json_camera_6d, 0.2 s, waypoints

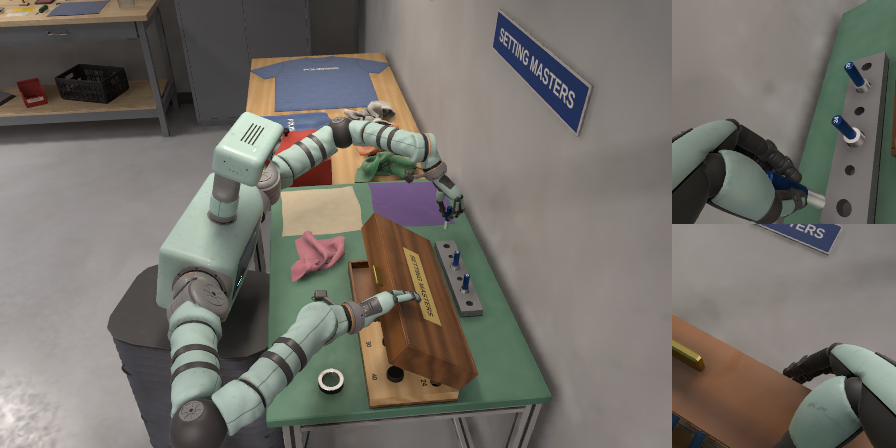R 129 180 1141, 53 28 80, 77 -55 -32, 81, tips 13 -7 103, 18 88 105, 3 90 105. L 307 -25 1464, 2 80 60, -84 -31 45, 6, tips 12 -31 104, 18 -48 105, 3 -51 105. Base. Camera 1847, -2 -80 -60
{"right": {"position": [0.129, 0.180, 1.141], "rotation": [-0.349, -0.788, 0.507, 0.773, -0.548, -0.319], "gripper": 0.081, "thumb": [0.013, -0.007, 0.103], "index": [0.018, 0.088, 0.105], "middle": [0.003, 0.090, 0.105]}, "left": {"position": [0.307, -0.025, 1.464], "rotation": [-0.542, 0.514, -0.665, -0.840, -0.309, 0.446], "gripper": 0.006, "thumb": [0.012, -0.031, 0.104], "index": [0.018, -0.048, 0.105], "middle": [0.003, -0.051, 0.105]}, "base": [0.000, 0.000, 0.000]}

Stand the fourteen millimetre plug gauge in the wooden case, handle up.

{"right": {"position": [0.138, 0.171, 1.136], "rotation": [-0.330, -0.789, 0.518, 0.794, -0.529, -0.299], "gripper": 0.081, "thumb": [0.013, -0.006, 0.103], "index": [0.018, 0.089, 0.104], "middle": [0.003, 0.090, 0.105]}, "left": {"position": [0.292, -0.044, 1.490], "rotation": [-0.575, 0.500, -0.648, -0.818, -0.333, 0.469], "gripper": 0.000, "thumb": [0.014, -0.049, 0.096], "index": [0.017, -0.038, 0.101], "middle": [0.004, -0.043, 0.101]}, "base": [0.000, 0.000, 0.000]}
